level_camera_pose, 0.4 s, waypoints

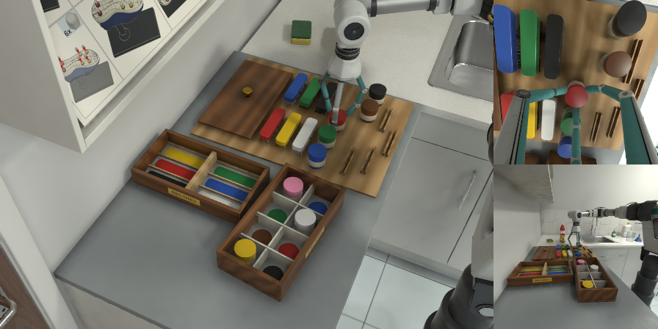R 243 1030 1112, 0 100 0, 68 0 -73, 42, tips 0 -25 199, 24 15 199, -25 15 199. Base. Camera 1087, 0 74 67, 100 0 0
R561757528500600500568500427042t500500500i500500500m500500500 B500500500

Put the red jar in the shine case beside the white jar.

R561754528500600500568500427027t500518495i476485492m525485492
